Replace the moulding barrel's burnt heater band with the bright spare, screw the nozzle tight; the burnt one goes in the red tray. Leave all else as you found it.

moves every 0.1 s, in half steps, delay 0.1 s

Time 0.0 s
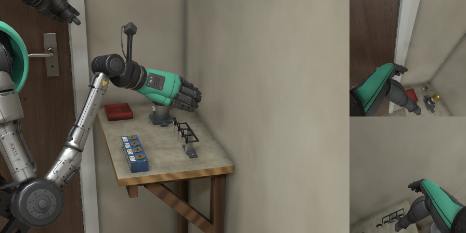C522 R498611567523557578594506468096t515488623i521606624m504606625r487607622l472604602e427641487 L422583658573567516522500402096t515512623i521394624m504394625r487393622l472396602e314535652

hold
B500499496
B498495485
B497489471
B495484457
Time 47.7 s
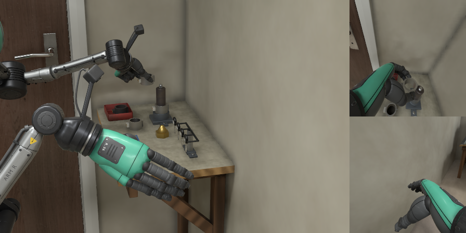C522 R493611467560557556565506424096t515488623i521606624m504606625r487607622l472604602e392641434 L474632664561569538553500415036t515478624i524427625m506427625r490457556l478458551e376622627

hold
hold
L514500510
L532500520
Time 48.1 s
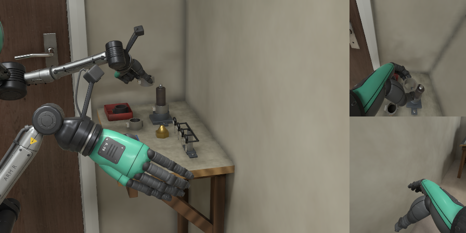C522 R493611467560557556565506424096t515488623i521606624m504606625r487607622l472604602e391641434 L474633663561569538553499415036t515478624i524427625m506427625r490457556l478458551e376623627

L549500528
L555504530
L540516522
L520528511
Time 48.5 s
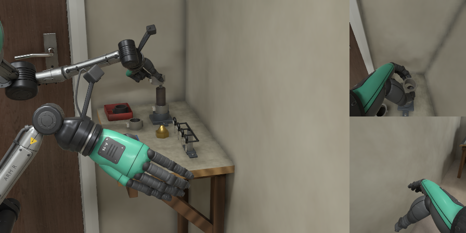C522 R494611467560558556565506424096t515488623i521606624m504606625r487607622l472604602e391641434 L484633669561570538553499415036t515478624i524427625m506427625r490457556l478458551e384622626

L503528503
L500520500e498500501
L498514500
L500512500
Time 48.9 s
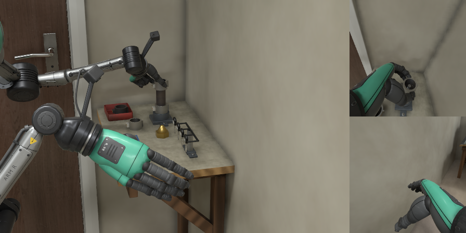C522 R493611467560557556565506424096t515488623i521606624m504606625r487607622l472604602e392641434 L485639670561569538553500415036t515478624i524427625m506427625r490457556l478458551e386623625

L500508500
hold
L498500500
hold
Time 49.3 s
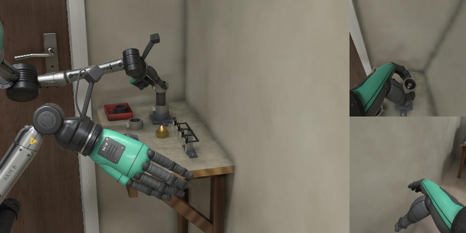C522 R493611467560557556565506424096t515488623i521606624m504606625r487607622l472604602e392641434 L485640670561569538553499415036t515478624i524427625m506427625r490457556l478458551e386623625

L500502500
L500512500
L500526500
L498538500
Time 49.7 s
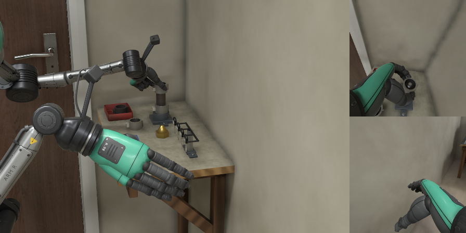C522 R493611467560557556565506424096t515488623i521606624m504606625r487607622l472604602e392641434 L485642670561569538553499415036t515478624i524427625m506427625r490457556l478458551e386623625

L500540500
L500538500
L500532498
L499524498
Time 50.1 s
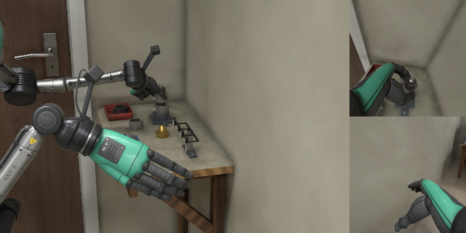C522 R493611467560558556565506424096t515488623i521606624m504606625r487607622l472604602e392641434 L485650670561569538553499415036t515478624i524427625m506427625r490457556l478458551e385625623

L498514500
L500506500
hold
hold
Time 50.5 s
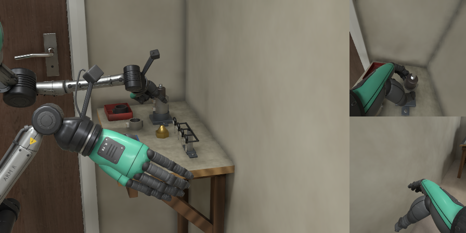C522 R493611467560557556565506424096t515488623i521606624m504606625r487607622l472604602e392641434 L485652670562569538553500415036t516478624i524427625m507427625r490457556l478458551e385626622

L500504500t501482496i498510498m500509498
L500502500t500494499i499503499m500503499
L500500500t500501500i500499500m500499500
L498498500t500501500m500499500
L485492492t500501500i500498500m500498500
L471482483t500502500i500498500m500498500e472496512
L455472473t500506500i500494500m500495500r500501501l500501501e459494517
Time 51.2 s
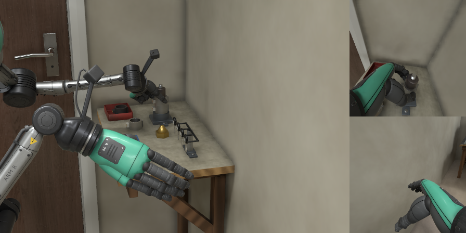C522 R494611467560558556565506424096t515488623i521606624m504606625r487607622l472604602e392641434 L484652669561569538553499415041t516480624i524425625m507425625r490457556l478458551e384626622

L443468463500498500500t500510500i500492500m500491500r501503503l501502504e451494515
L435488453500496500500t499508500m499493500r500502506l500501503
L431512446500494500500r500501504l501502505
L426536439500490502500r500500503l500500503
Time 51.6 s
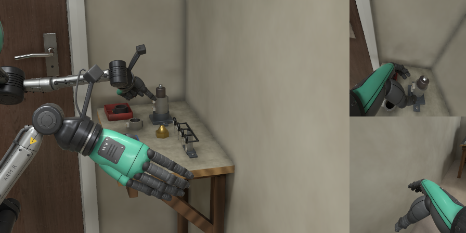C522 R493611467560557556565506424096t515488623i521606624m504606625r487607622l472604602e392641434 L473647662561569538554499416057t516489624i524417625m507417625r490460559l478459554e374626625

L427544435500490502500r500500502l500500503e447518481
L440542444500490500500r500500502l500500502
L456530460r500500502e468518478
L476516480500496500500r500500502e482514481
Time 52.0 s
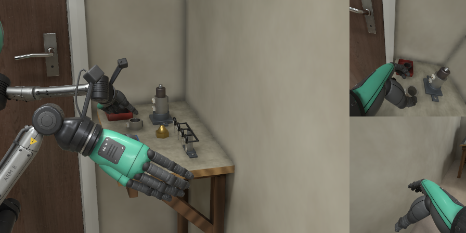C522 R493611467560557556565506424096t515488623i521606624m504606625r487607622l472604602e392641434 L459654650558569542559500419059t515490624i524416625m506416625r490460563l478460558e363629621

Lr500500502l501500501
hold
Ll501501501
L502502500
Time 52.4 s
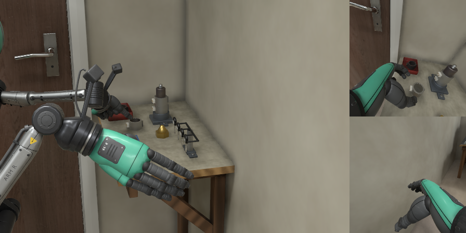C522 R493611467560557556565506424096t515488623i521606624m504606625r487607622l472604602e392641434 L456656647558569543560500420060t515490624i524416625m506416625r490460565l479460559e361631619

L512508509
L524516518
L533528525
L534536523
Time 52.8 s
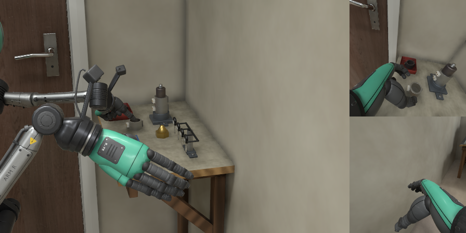C522 R493611467560557556565506424096t515488623i521606624m504606625r487607622l472604602e392641434 L459659650558569543560500420060t515490624i524416625m506416625r490460566l479461560e363631619

L525538516
L514534512
L505522505
L502508500
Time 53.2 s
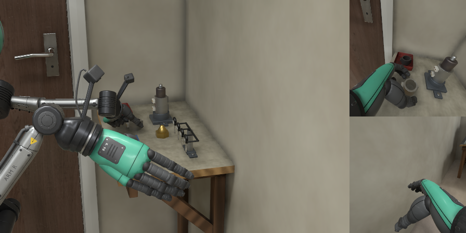C522 R493611467560558556565506424096t515488623i521606624m504606625r487607622l472604602e392641434 L464666653558569543560500420060t515490624i524416625m506416625r490460566l479461560e367633617

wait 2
Lt500497500i500503500m500502500
Lt500491500i500509500m500508500
Lt500488500i500512500m500512500
Lt500489500i500511500m500512500
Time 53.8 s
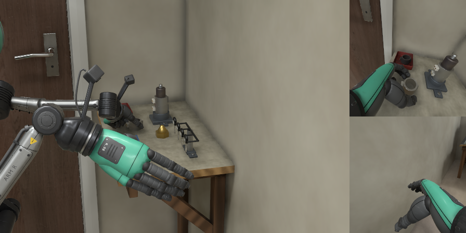C522 R493611467560557556565506424096t515488623i521606624m504606625r487607622l472604602e392641434 L464667653558569543560500420053t515487624i524420625m506419625r490460566l479461560e368633617

Lt500498500i500501500m500501500
Lt501490498i499504499m500502499r500499498l500500498
Lt502480495i498509498m500507497r500500497l500500497
Lt502476493i498512497m500510496r500500497l501500497
L500496500t502478494i499513497m500510497r500500497l501499497
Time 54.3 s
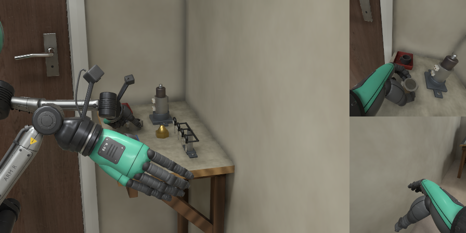C522 R493611467560557556565506424096t515488623i521606624m504606625r487607622l472604602e392641434 L464667653558569543560500420037t515478624i524426625m506427625r490460564l479461558e367633617

L500482500t502477494i499515497m500512497r500500497
L501464502r500500497l500500498e503490513
L505440505r500500497l500500498e508484518
L512422509e518484521
